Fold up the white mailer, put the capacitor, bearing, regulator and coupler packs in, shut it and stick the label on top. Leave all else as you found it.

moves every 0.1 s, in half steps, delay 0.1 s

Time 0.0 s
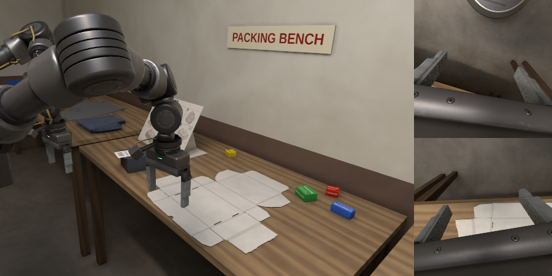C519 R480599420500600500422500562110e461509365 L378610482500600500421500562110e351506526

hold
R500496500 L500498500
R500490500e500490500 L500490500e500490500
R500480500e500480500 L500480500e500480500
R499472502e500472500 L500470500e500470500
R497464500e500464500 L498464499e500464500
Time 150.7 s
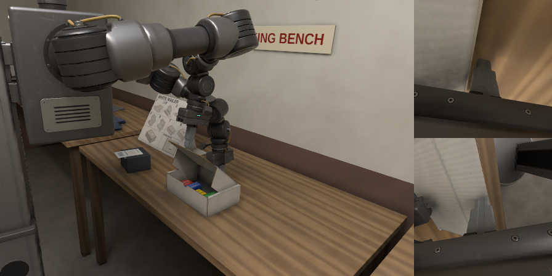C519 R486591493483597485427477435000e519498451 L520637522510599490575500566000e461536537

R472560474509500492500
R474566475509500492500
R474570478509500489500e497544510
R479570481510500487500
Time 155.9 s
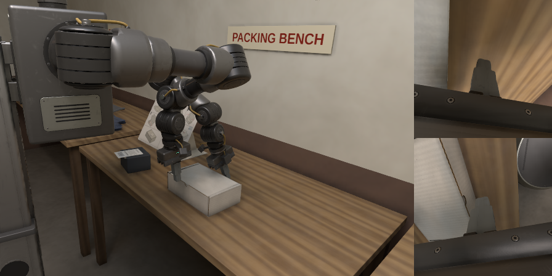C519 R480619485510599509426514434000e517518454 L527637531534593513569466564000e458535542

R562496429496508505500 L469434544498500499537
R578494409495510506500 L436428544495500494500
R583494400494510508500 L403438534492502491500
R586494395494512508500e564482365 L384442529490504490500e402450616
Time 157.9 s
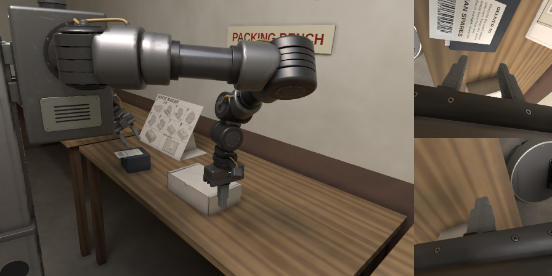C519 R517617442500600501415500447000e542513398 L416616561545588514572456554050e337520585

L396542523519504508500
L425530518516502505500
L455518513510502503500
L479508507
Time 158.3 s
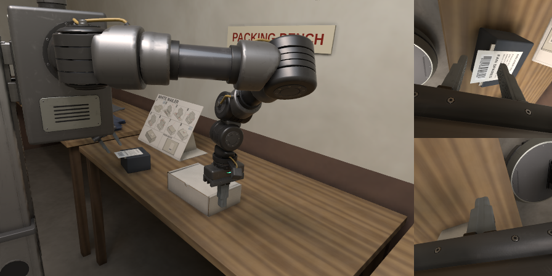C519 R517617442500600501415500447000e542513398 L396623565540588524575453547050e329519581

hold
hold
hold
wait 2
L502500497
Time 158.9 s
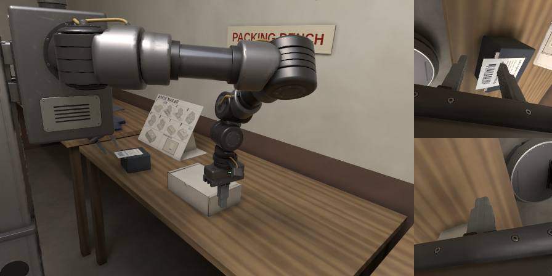C519 R517617442500600501415500447000e542513398 L395624566540588524575453546050e329519581

hold
L501500498
hold
hold
R500496500 L500496500
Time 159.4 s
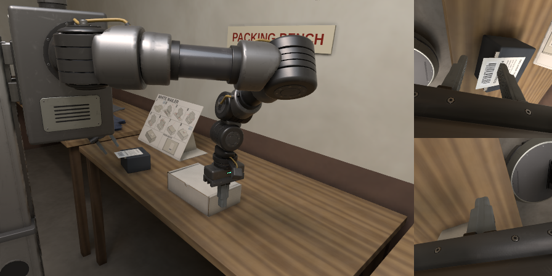C519 R517617442500600501415500447000e542513398 L395624565540588524575453546050e329519581

R500486500e500484500 L500484500e502486501
R500468500e500468500 L500468500e502470501
R500454500e500454500 L500454500e498456499
R498448499e501452498 L500448500e492452497
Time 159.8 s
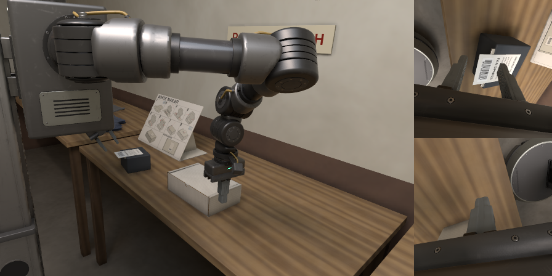C519 R517611442500600501415500447000e542507398 L395618565540588524575453546050e329514581

R500448500e501450498 L500446500e492450497
R500450500e500452500 L500450500e498452499
R501454498e500454500 L500456500e502456501
R500456500e500456500 L500458500e502458501
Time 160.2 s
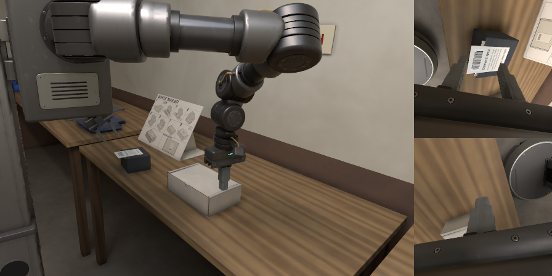C519 R517600442500600501415500447000e542497398 L395608565540588524575453546050e328504580

R500458500e500458500 L500458500e502458501
R500460500e499458502 L500458500e503458502
R500468500e500464503 L500466500e511464506
R500482500 L500480500e511478506
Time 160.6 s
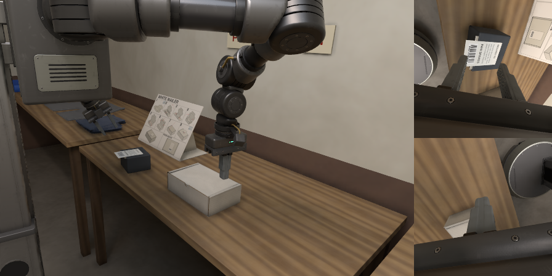C519 R517592442500600501415501447000e542489398 L395600565540588524575453546050e328495581

R500494500 L500494500e506492502
hold
hold
hold
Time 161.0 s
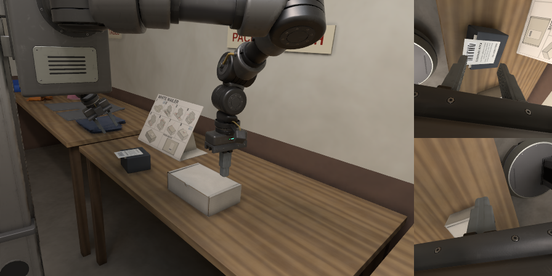C519 R517592442500600500415500447000e542488398 L395599565540588524575453546050e329494581

hold
L502510494
L510526487e531530512
L521558476e553568516
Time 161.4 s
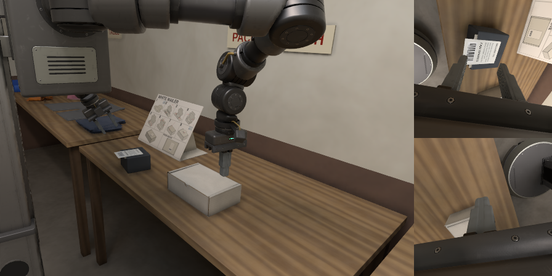C519 R517592442500600501415501447000e542488398 L396600565540588524575453546050e330495582

L529580466e563594511
L529574466500498500500e552590502
L520550475e537562498
L510524487
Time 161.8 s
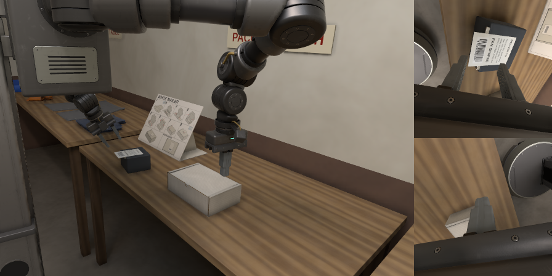C519 R517592442500600500415500447000e542488398 L401615558540588524575453547050e343513584

hold
hold
hold
L499500502
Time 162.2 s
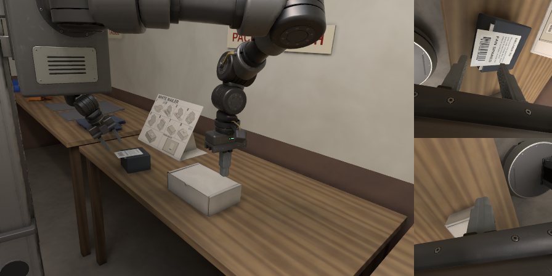C519 R517592442500600501415500447000e542488398 L402616558540588525575453547050e344515584

L500504503
L502508504
L506518505
L511530511502502501500
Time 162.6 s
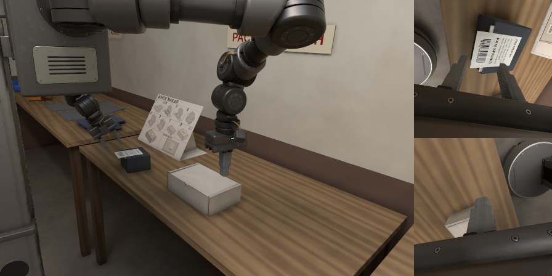C519 R517592442500600501415500447000e542488398 L402618558540588525575453547050e344515584

L515542517
L518550519
L519542518
L517522513499502502500
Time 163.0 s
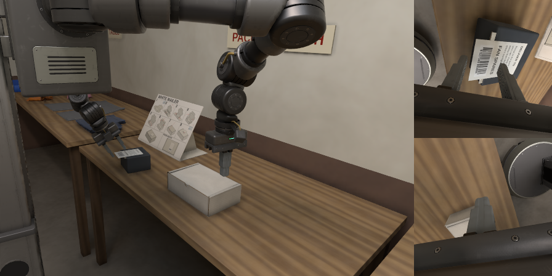C519 R517592442500600500415500447000e542488398 L406627562540588525575453546050e350520584

L513500510
L506484505500500500500
L502480501
L502484501
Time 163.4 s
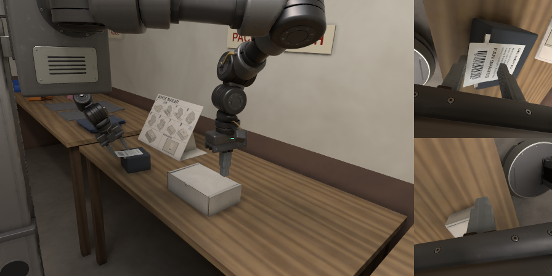C519 R517592442500600501415500447000e542488398 L407626563540588524576453546050e350519584

L502492501
hold
hold
L500498500500500500460
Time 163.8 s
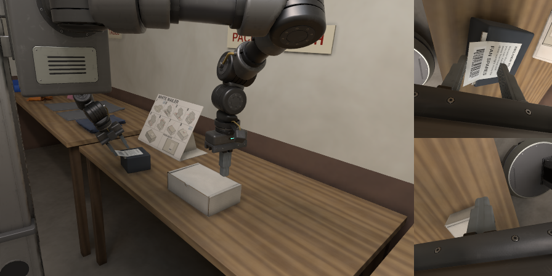C519 R517592442500600501415500447000e542488398 L408625564540588524576453546050e349518585

L500498500500500500460
L500500500500500500460
L503500502500500500460
L509502505501500498469
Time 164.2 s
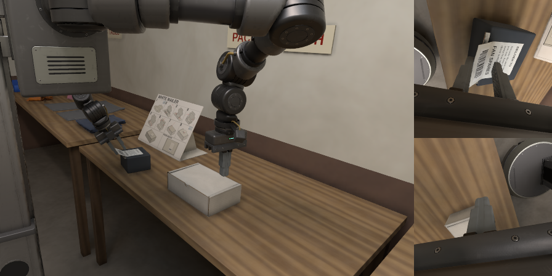C519 R517592442500600501415501447000e542488398 L406624563539589524576454546024e349518585

R503502502499500502500
hold
hold
L495510496
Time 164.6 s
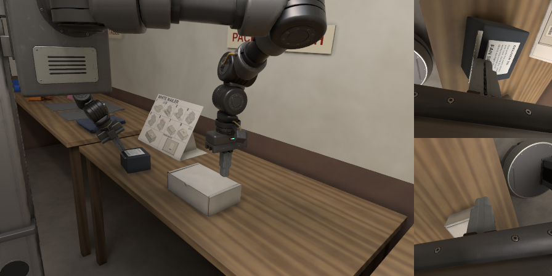C519 R517592442500600500415500447000e542488398 L408623564541588526575452545001e349517585

L495506496
L497494498
L498480499
L503460500
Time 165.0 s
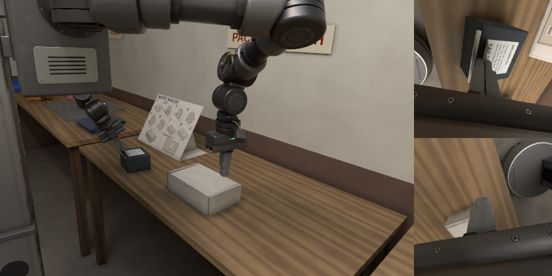C519 R517592442500600500415500447000e542488398 L409622564540588525576453545000e348516585

L506444502
L509432505
L512422507
L514422508
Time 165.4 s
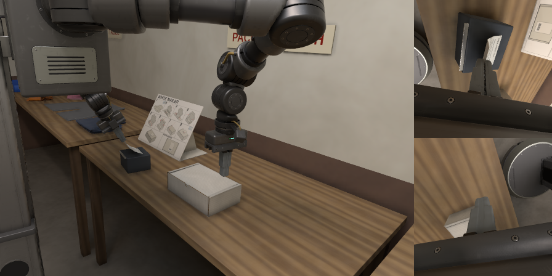C519 R517592442500600500415500447000e542488398 L410610565540588525576453545000e345509586

L514426508
L509442507
L505460504
L502478501
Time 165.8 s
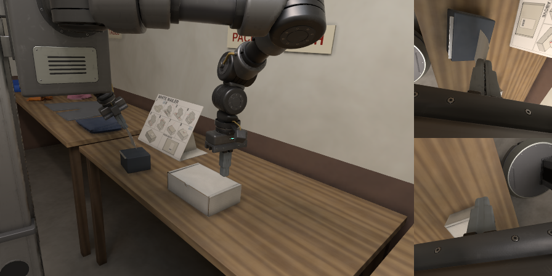C519 R517592442500600500415500447000e542488398 L412597567540588525576453545000e340500586

hold
hold
hold
L501500498
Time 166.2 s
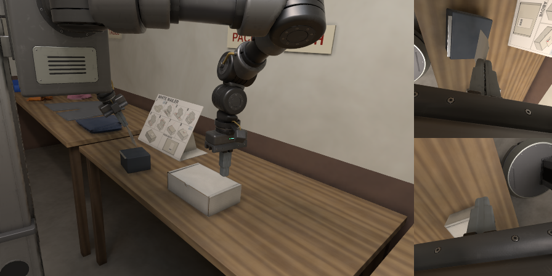C519 R517592442500600500415500447000e542488398 L412595567540588525576453545000e339498586

L502500497
L513500493
L527500485e540510513
L553502470500498500500
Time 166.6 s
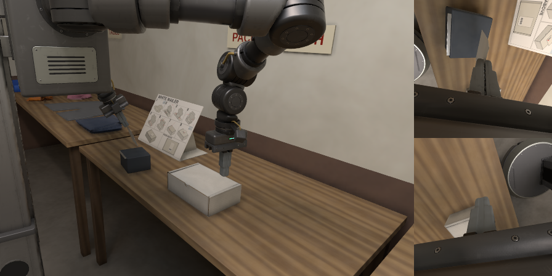C519 R517592442500600500415500447000e542488398 L414595566540588524576453545000e340499586

L577506456500496500500
L593508445500494500500
L600506443500494500500
L601506444501494498500
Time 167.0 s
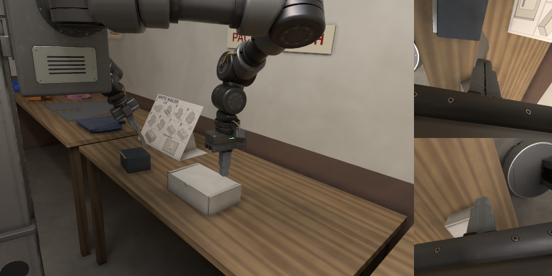C519 R517592442500600500415500447000e542488398 L432596555540588525574453548000e375507592

L599504448503494500500e760498459
L601504444503494500500
L605504442502492501500e716486407
L608508439502492501500e677484402
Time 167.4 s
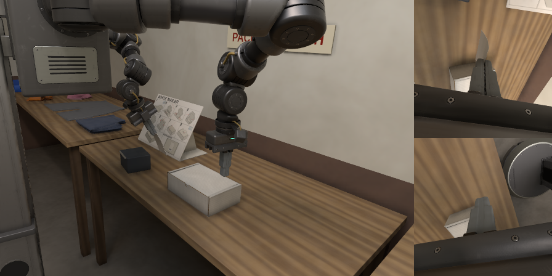C519 R517592442500600500415500447000e542488398 L453597544540588527572452550000e422506581

L608508439502492501500e635490407
L607506436501494498500e601500412
L606506438501494498500e581504418
L606506438501494498500e568508421
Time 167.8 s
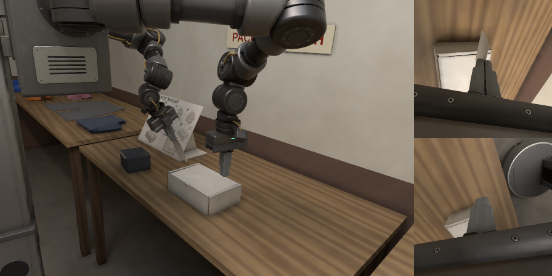C519 R517592442500600500415500447000e542488398 L476599531538587530569451553000e445505562

L607506436500494500500e560508423
R502504507502500501500 L607506436498494499500e554506420
R509510517503498502500 L607506436500494497500e551504418
R518522539509496505500 L598508439
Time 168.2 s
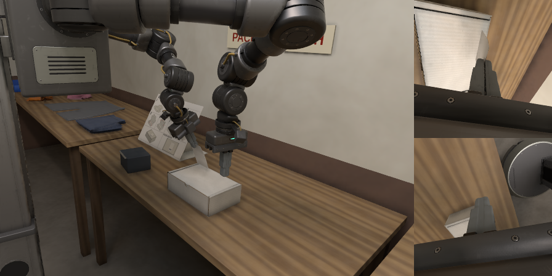C519 R518593443499600501415500447000e542488398 L498600519537587532566451556000e457506546

R528534562512494507500 L585514442501496498500
R537546579517492511500 L548528451
R545552593519488512500 L507542462
R546554597520488513500 L476550472498500499500
